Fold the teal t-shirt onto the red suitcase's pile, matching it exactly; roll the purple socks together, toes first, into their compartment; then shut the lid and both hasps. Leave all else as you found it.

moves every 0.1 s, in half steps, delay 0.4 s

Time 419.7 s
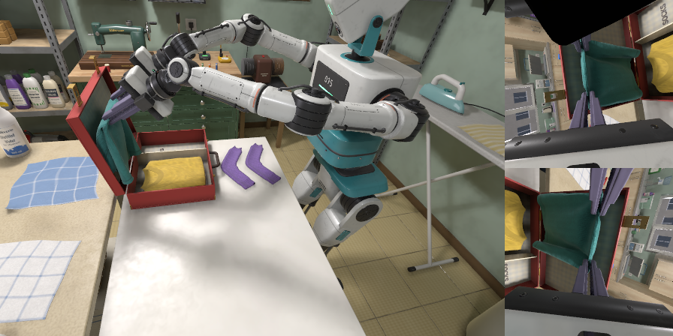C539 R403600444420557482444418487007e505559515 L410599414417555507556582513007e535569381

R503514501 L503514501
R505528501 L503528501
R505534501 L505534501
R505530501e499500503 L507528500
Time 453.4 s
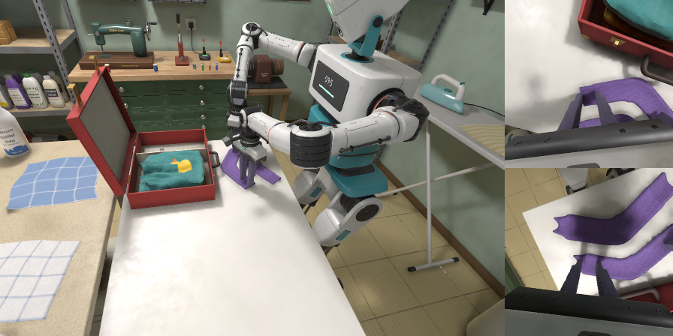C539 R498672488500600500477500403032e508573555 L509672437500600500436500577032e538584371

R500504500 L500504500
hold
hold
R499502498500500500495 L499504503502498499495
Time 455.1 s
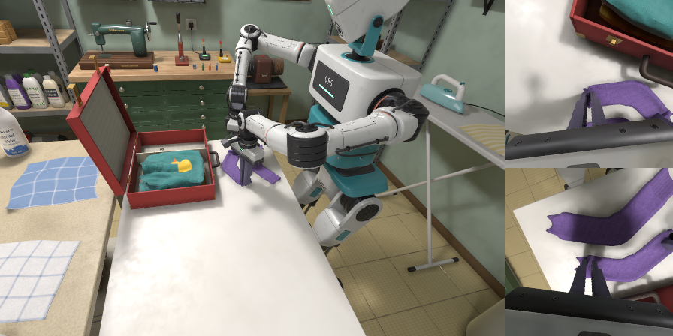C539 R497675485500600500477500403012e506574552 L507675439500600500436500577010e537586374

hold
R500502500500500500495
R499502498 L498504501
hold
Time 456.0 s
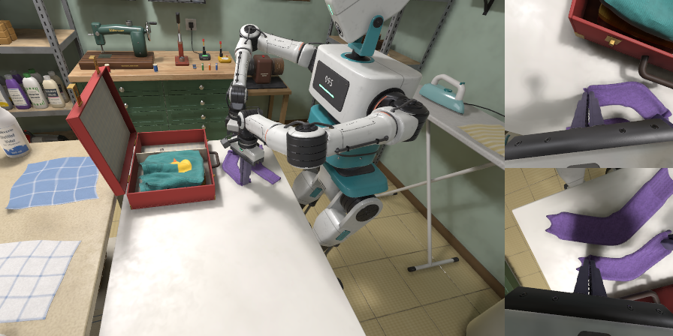C539 R497675485500600500477500403003e506574552 L507675439500600500436500577004e537586374

R502466499 L503468501
R503468501 L503468501
R503470501 L503470501
R501472502 L503472501
R503476501 L504476500
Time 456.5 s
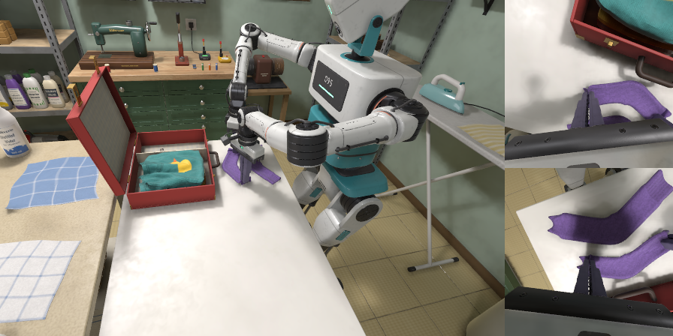C539 R497671485500600500477500403003e507573553 L507671439500600500436500577004e537585374

R504480502 L504480500
R505482501502498499500e503488501 L505482501
R508484502e504486502 L508484502500498500500
R511486503500498500500e506488506 L514486504e502484499
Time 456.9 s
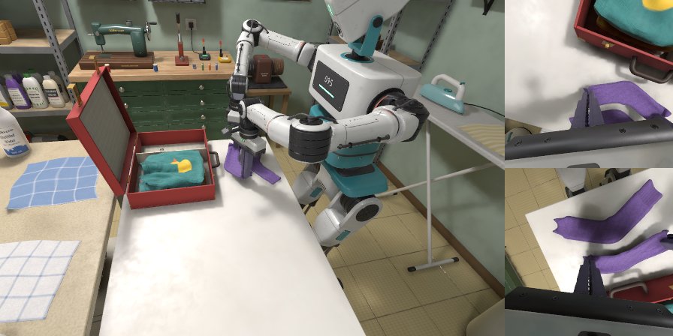C539 R498665485500600500477500403003e508570554 L507665439500600500436500577004e538581373

R513486506500496500500 L516486504502498499500
R517488509 L520486507
R518488508500498500500 L523488508499498498500
R522488506500498500500 L527488510499496498500
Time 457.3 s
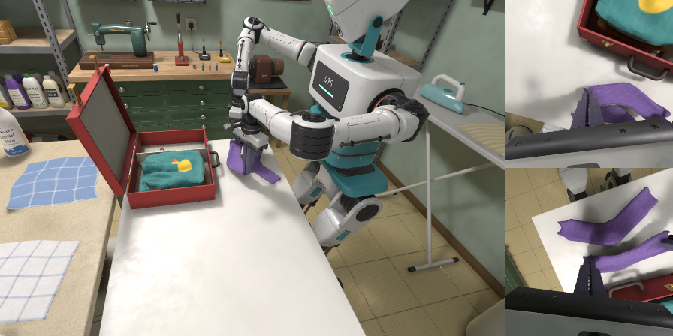C539 R499661486500600500478500402003e509567555 L509661440500600500435500576004e538579372

R525488507 L531490510
R528492509499498498500 L533492509500498500500
R529494511499496498500 L534492511500498500500
R529494511 L536494511500498500500
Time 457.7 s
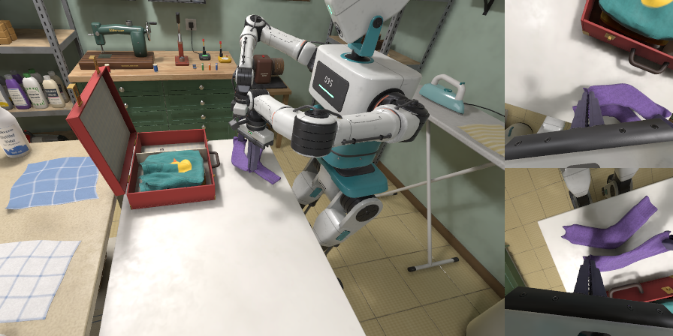C539 R503658487500600500480500402003e510566558 L514658441500600500434500575004e539576372

R529496511502498499500 L535498510499498498500
R517498506 L522500506
R505500501500498500500
hold
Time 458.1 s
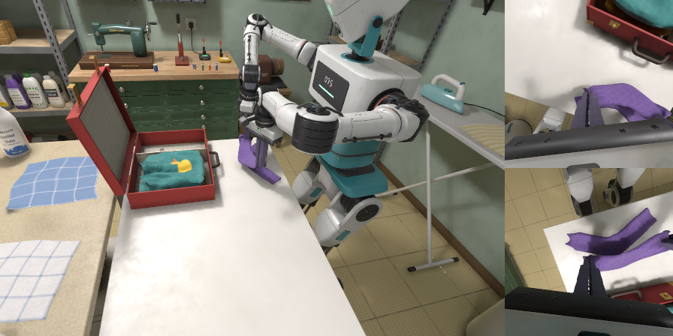C539 R509656489500600500482500402003e512565561 L521656444500600500432500574004e539575372

L500500500
hold
hold
L500500500501498502500
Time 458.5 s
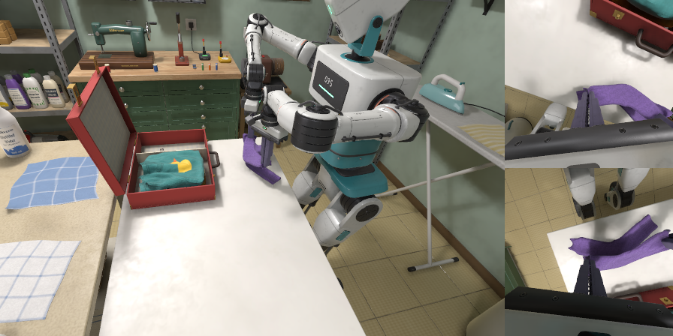C539 R512656491500600500483500401003e513565562 L525656445501600500432501573004e538574372

hold
R508508502 L508508502500500500500
R517520506e499502498 L517520506
R522526506 L522526506
R520526507 L522526506
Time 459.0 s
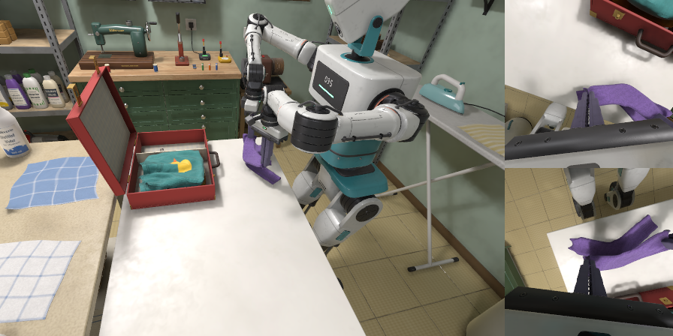C539 R512656491500600500483500401003e513565562 L525656445500600500431500573004e538574372

R519526505 L519524505
R516524504 L517524506
R514522504 L515524505
R511520503 L511522503
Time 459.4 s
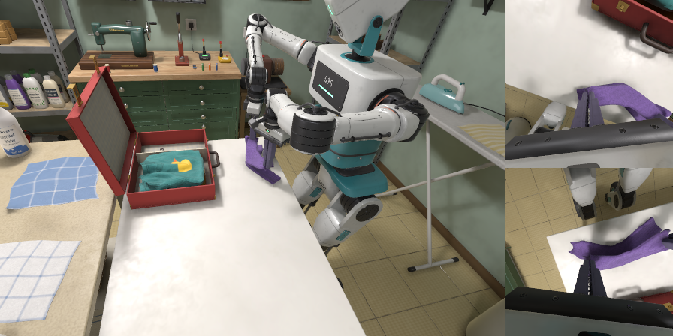C539 R515659491500600500483500401003e513566562 L528659446500600500431500573004e538576373

R508520502 L508520502
R505520501 L507520500
R505520501 L505518501
R505518501 L503518501
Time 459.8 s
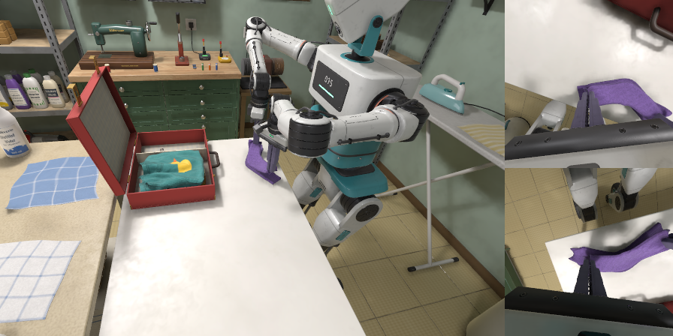C539 R519664493500600500483500401003e512568562 L532665447500600500432500573004e537579374

R503516501 L503516501
R500516500 L503516501
R500512500 L501510502
L500504500
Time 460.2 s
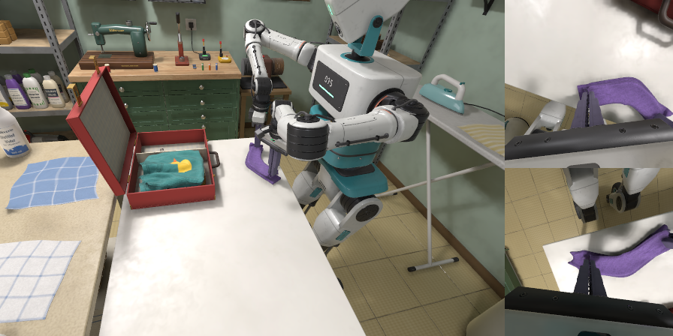C539 R520669493501600500483500401003e511571561 L533669447500600500432500573004e537582375

hold
hold
hold
R502500503500500500510 L502500496500500500510
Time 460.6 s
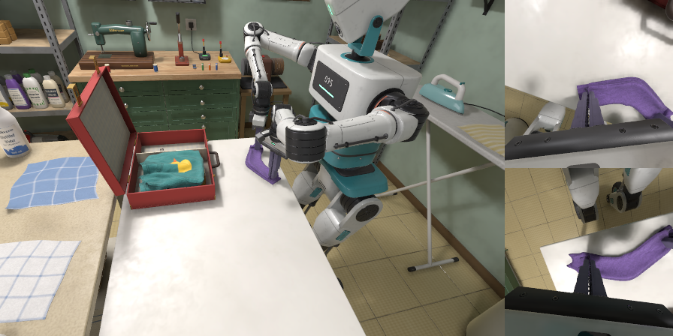C539 R521672493500600500483500401003e510573560 L534672448500600500431500573004e536584375

R501500506500500500514 L505500493500500500513
R502500508 L505500493
R502500508500500500522 L505500493500500500522
R501500506 L504500495
R500500504500500500516 L504500495500500500508
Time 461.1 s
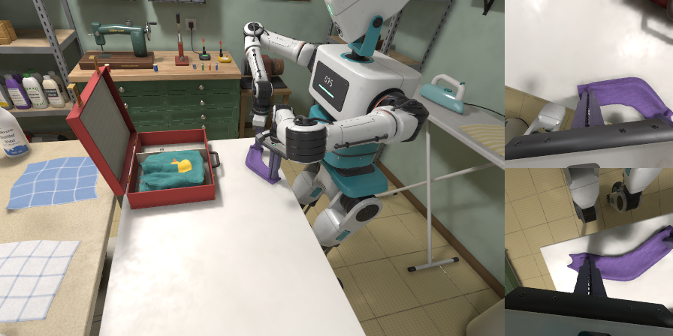C539 R521672494500600500483500401003e510573561 L534672447500600500431500573004e537584375

R500500504
R500496504 L501498497
R499484505 L500492500
R499468505e510476510 L500484500
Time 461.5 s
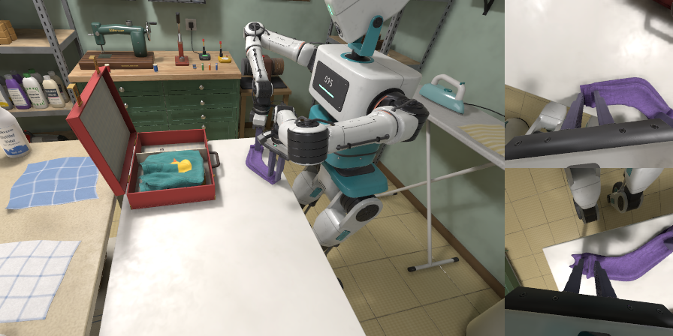C539 R521672495500600500483500401034e511573562 L535672446500600500431500573034e537584373

R500448504 L500476500
R501440502500500500503 L500472500500500500503
R501460502 L501480502
hold
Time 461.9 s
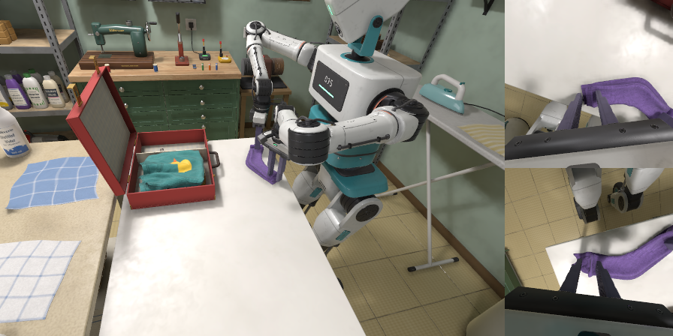C539 R521670496500600500483500401034e513572564 L536671445500600500431500573034e538583373

L500500500
hold
R500500500
hold
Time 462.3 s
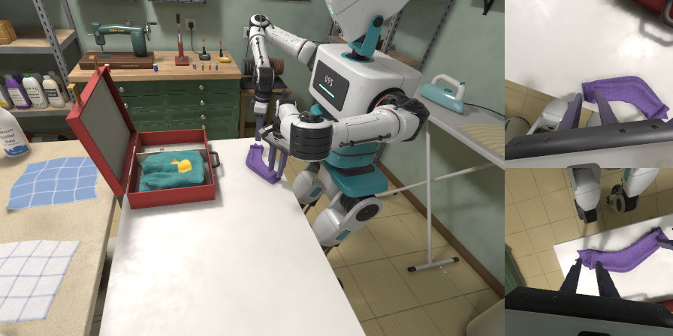C539 R521660497500600500483500401034e516567567 L536666445500600500431500573034e538580372

hold
L496508505
L490516510
L490518510
L493516508
L498514504
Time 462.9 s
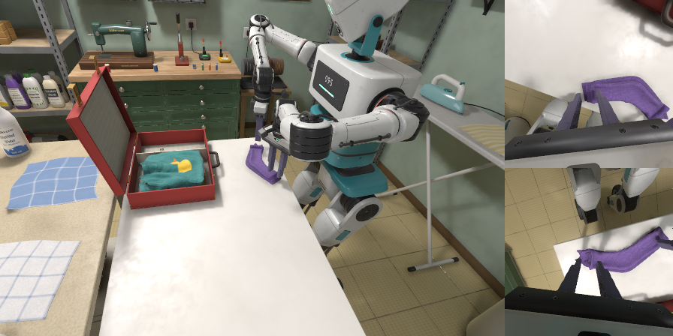C539 R521660497500600500483500401037e516567567 L535667445500600500431500573037e538580372

L498514501
L500514500
L500514500
L500512500500500500497e498498504
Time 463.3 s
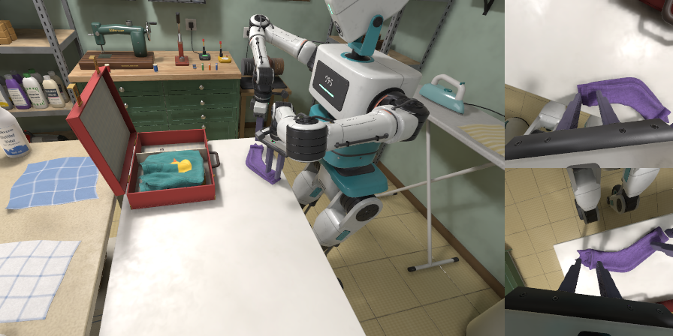C539 R521660497500600500483500401037e516567567 L534670447500600500432500573037e537582375

L500510500e499500505
L500506500
hold
hold
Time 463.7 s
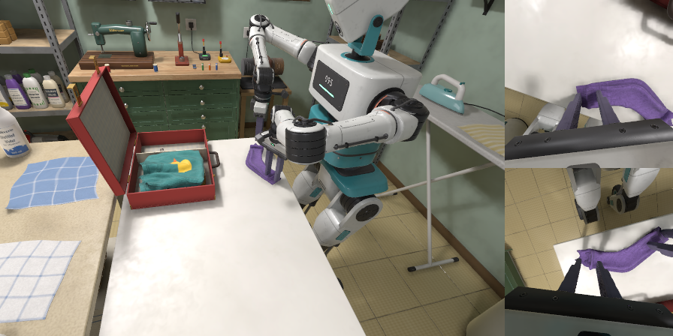C539 R521660497500600500483500401037e516567567 L534673447500600500431500573037e536584375

hold
hold
L500502500500500500497
hold
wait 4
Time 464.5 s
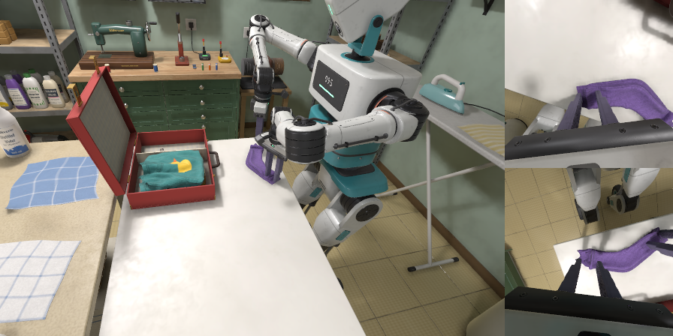C539 R521660497500600500483500401037e516567567 L533674447500600500431500573034e536584376

L500502500499500498494
hold
hold
hold
L500502500500500500495
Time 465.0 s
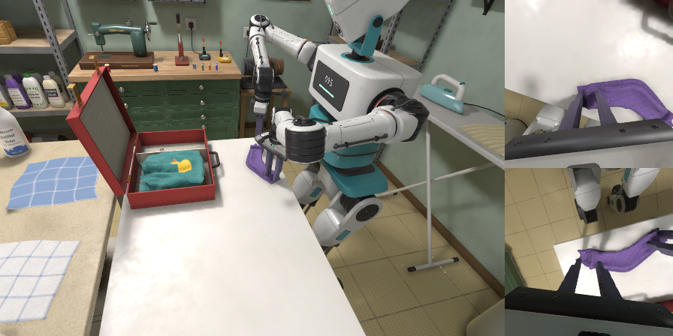C539 R521660497500600500483500401037e516567567 L533674448500600500431499573031e536584376

hold
hold
hold
L501502502500500500495
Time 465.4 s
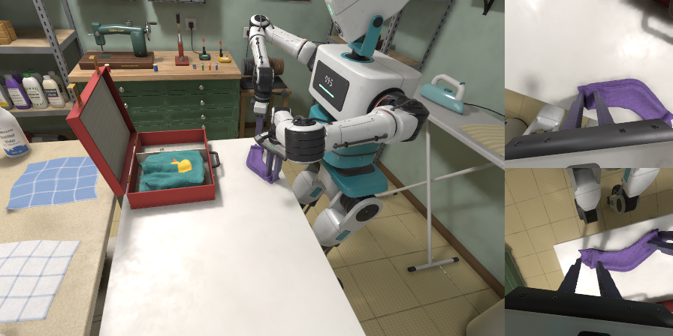C539 R521660497500600500483500401037e516567567 L533674448500600500431500573020e536584376

hold
hold
hold
L500502500500500500495
hold
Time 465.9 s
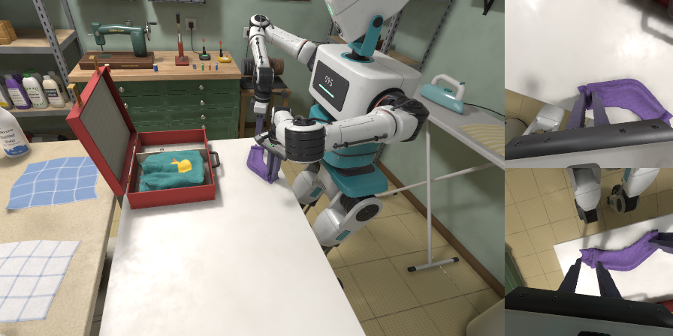C539 R521660497500600500483500401037e516567567 L533674448500600500431500573015e536584376

hold
hold
L500502500500500500497
L500502500500500500497
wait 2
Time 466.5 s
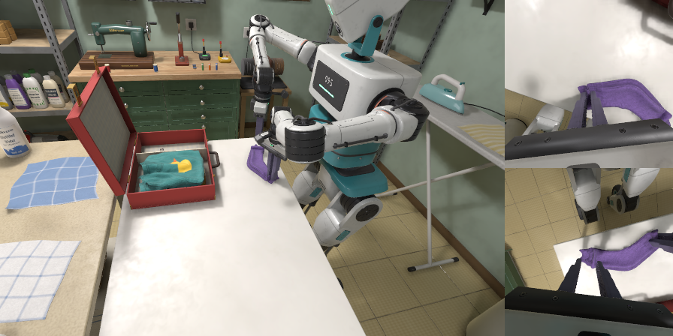C539 R521660497500600500483500401037e516567567 L533674448500600500431500573011e536584376

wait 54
L499490503
L498478504
L496472505500498500500
L495470503
L495466503500498500500
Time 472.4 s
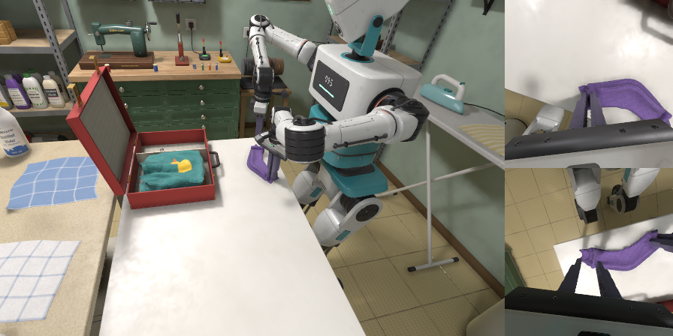C539 R521660497500600500483500401037e516567567 L533674448500600500431500573008e536584376

L496466500
L494466501500498500500
L494466501
L493462500498496501500
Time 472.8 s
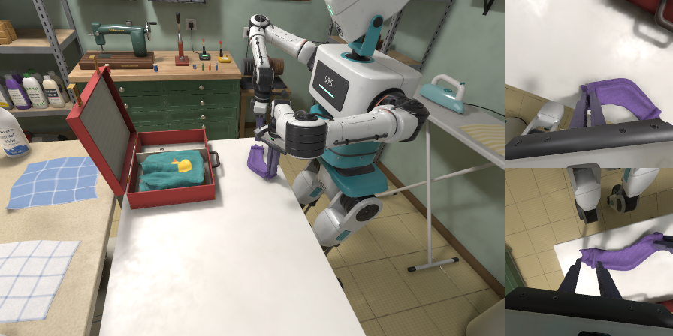C539 R521660497500600500483500401037e516567567 L532668449500600500431500572008e536581376

L494460497497494502500
L494460497495494503500
L491458496495496503500
L492456498497496502500
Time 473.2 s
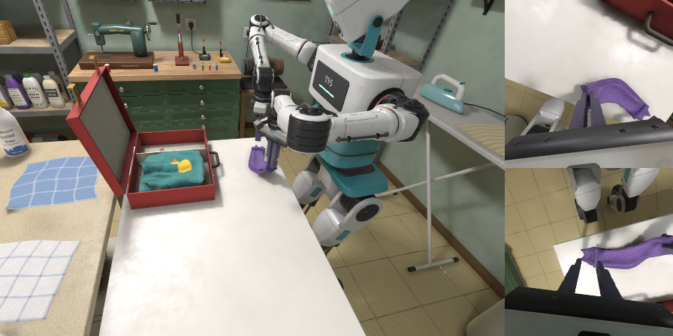C539 R521660497500600500483500401037e516567567 L531660449500600500430500571008e537577375

L492454498495494503500
L491454496496494505500
L491454496498494504500
L490452494497494502500
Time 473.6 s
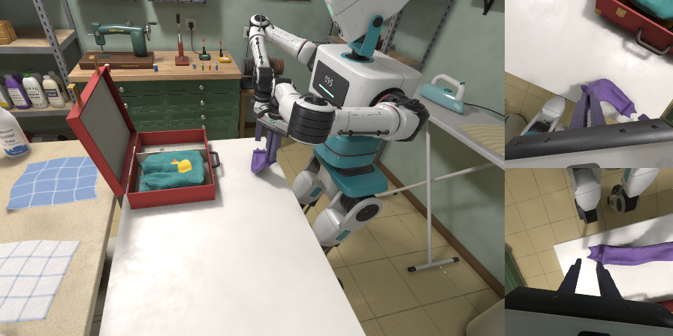C539 R521660497500600500483500401037e516567567 L529651448497600497427500568008e537572376

L488452495495496503500
L489454497495496503500
R497500499501498502500 L488454495496494505500e508466507
R481494495498492508500 L488454495496494505500e510466506
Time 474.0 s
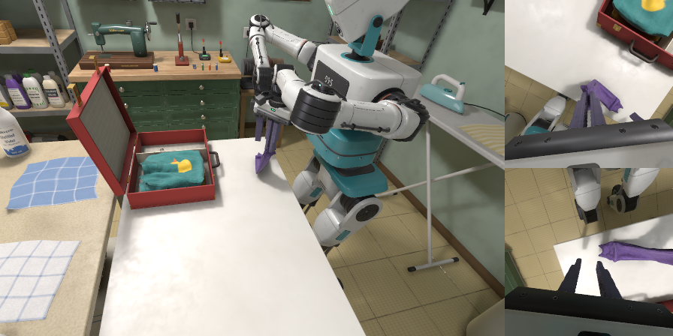C539 R521660497500600500483500401037e516567567 L527640447495600494424500565008e538565377

R463490491495484512503 L487454494496494505500
R457488490495480515500 L485454495497492506500
R455486489493480516505 L483454494499490510500
R456486488493480516500 L482454492501490513500
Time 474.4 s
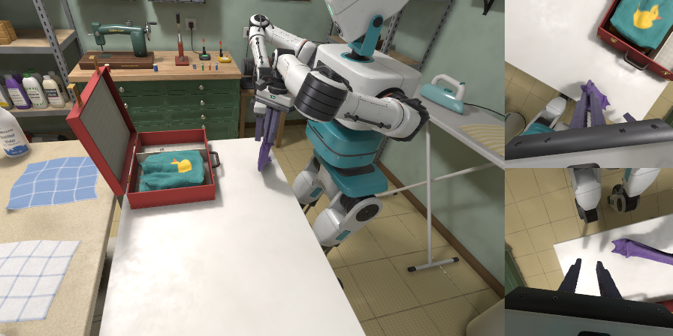C539 R520660496499600500484500401037e515567567 L525630446492599491421500562008e540559378

R459488489494480517500 L482452489501490513500
R462488490496480516500e508494509 L480452486500488512500
R462488490495480515504e509494508 L479452487500488512500
R462488490495482515500 L479450487501488513500
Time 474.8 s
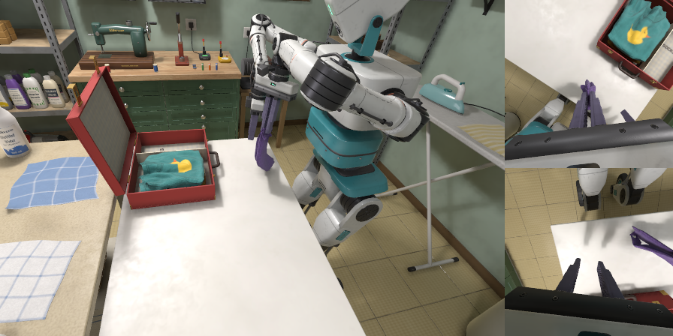C539 R511657494489599494499494400042e517566569 L521620445487598488418496557008e542552379

R465486490494482517500 L478450485501488513500
R466486489494480517500 L477452483501490513500
R469488490495480515504 L475454484501490513500
R470488492495480515500 L473458485500488512500
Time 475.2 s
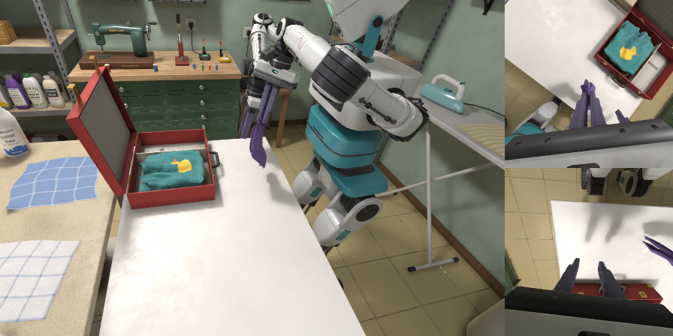C539 R502655492478597488515491402046e519566571 L517609442479597487414488550008e546547377

R472488491493480516500 L473460485500488512500
R473486490489480518500 L473462485501488513500
R476486486488478519505 L471464486499488514500
R477486483485478518500 L472470488499490514500
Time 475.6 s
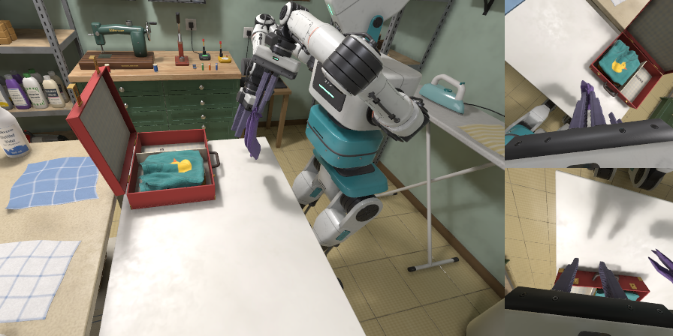C539 R495652489470593480531489405050e522567574 L512598439470594486412479542007e550542376

R477486481483478519500 L472474491501490513500
R478486478483478519500 L470478492501492511500
R482486476485478518504e522526522 L469480495500498507500
R482486473486480520500e516526516 L468482497500500507500
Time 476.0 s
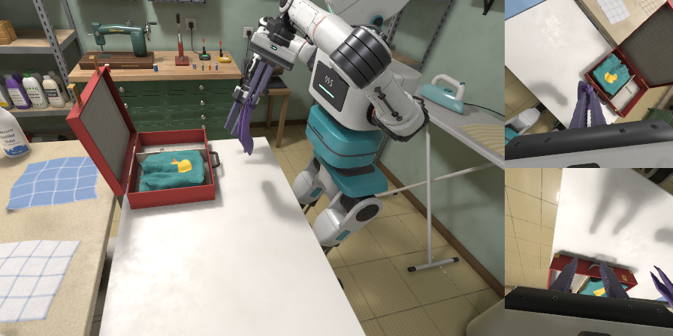C539 R490649487462586467547487413055e526570580 L506590436463591483411470534007e552539376

R484484472486480520500 L466482501500498507500
R485484470483478519500 L466484501500498507500
R485484470483478519505 L464484502501500509500
R487486466485478518500 L461484504501500509500
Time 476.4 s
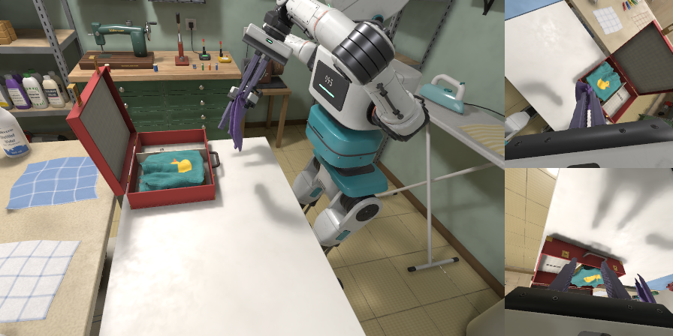C539 R485646482458576450563485424059e532575585 L499585434457588481412464531007e553537376

R491486464485478518500 L461486504500498507500
R493484463485478518500 L459488505500498507500
R494484465483478519504 L458488508500500507500
R495484464483478519500 L457488509501500509500
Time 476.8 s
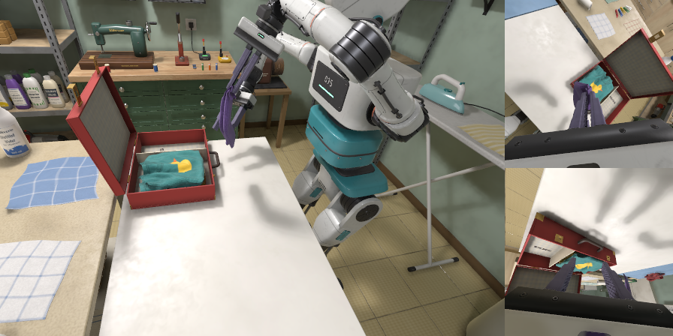C539 R482642475457563435576487437064e534578587 L492582434452586481414459530007e552537378

R497484463486478520500 L458492510501500509500
R499484462486478520500 L456494511500498507500
R501486465485480518500 L458496510500498507500
R501492481490488510500 L473498506
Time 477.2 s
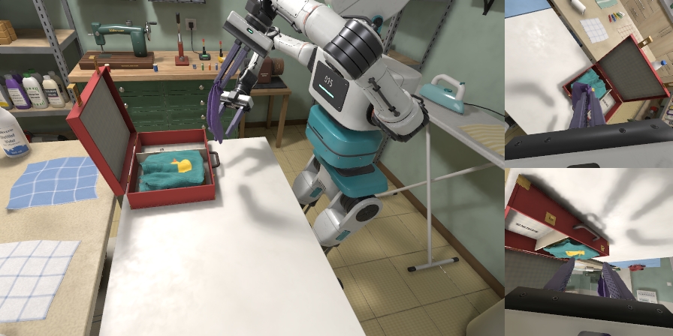C539 R480639467462548421587492452068e532580586 L482579436448583480416455529007e550537382

R501496495497496502503
R502498499500500500500
R500500500 L500500500
hold
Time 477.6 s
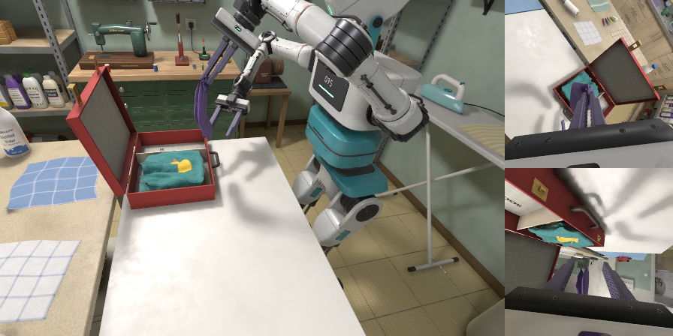C539 R480636459469535412594500467068e529585584 L473578438444581480418451528007e548538387

hold
hold
hold
hold
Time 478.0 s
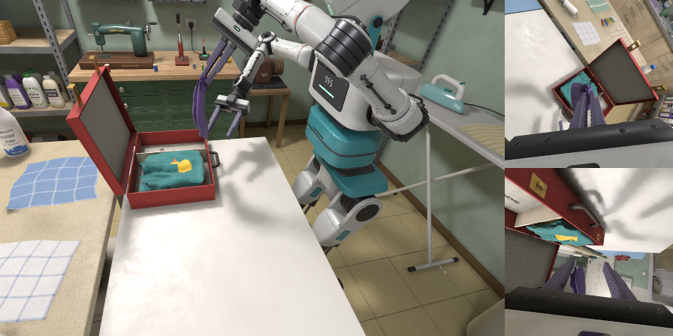C539 R480636459469534411595500467071e528586583 L473578438444580480418450528007e548538388

hold
hold
hold
hold
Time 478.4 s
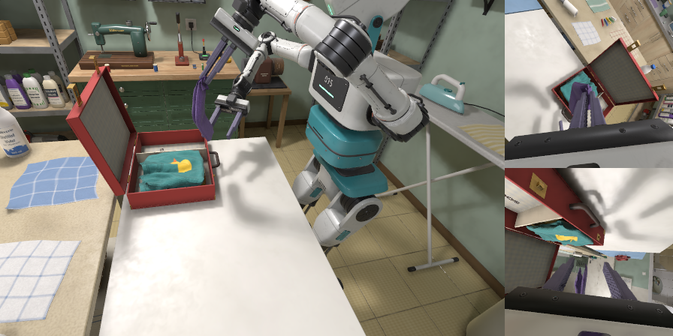C539 R480636459469534411594500467071e528586583 L473578438444580480418450528007e548538388

hold
hold
hold
hold
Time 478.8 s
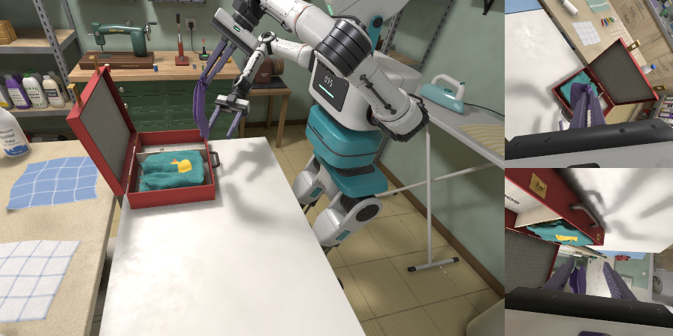C539 R480636459469534411594500467071e528586583 L473578438444580480418450528007e548538388

hold
hold
hold
hold
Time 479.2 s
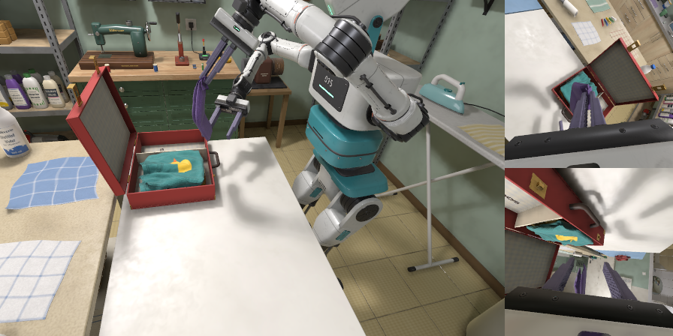C539 R480636459469534411594500467071e528586583 L473578438444580480418450528007e548538388

hold
hold
hold
hold
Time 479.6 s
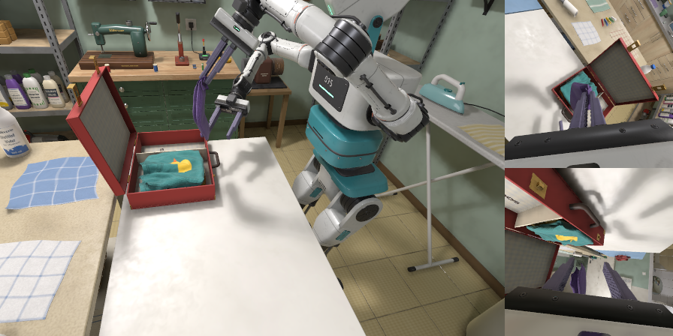C539 R480636459469534411594500467071e528586583 L473578438444580480418450528007e548538388

hold
hold
hold
hold
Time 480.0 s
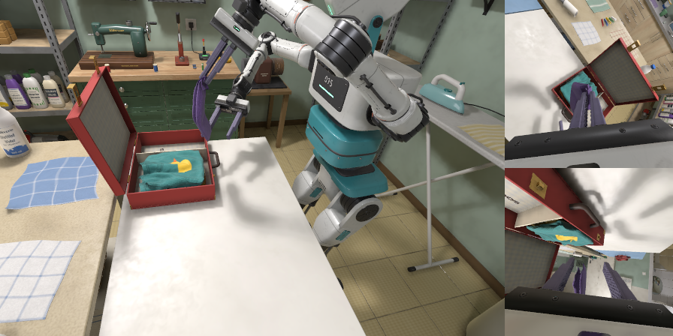C539 R480636459469534411594500467071e528586583 L473578438444580480418450528007e548538388

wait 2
L508502502
L517506506
L520506507
L518506508
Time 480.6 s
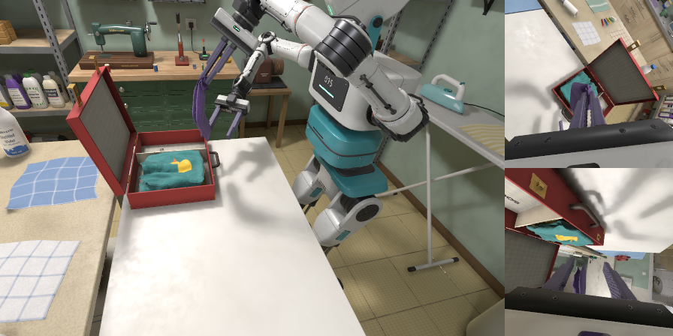C539 R480636459469534411594500467071e528586583 L473578438444580480418450528007e548538388

L517506509
L515506510
L515506510
L512506509
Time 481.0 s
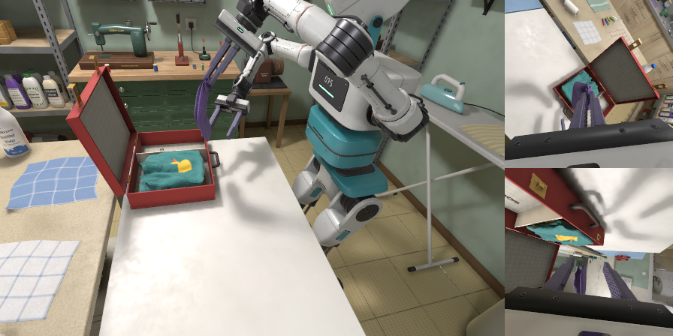C539 R480636459469534411594500467071e528586583 L476579439444580480418450528007e548538387

L510506510
L510506510
L510506510
L509504511
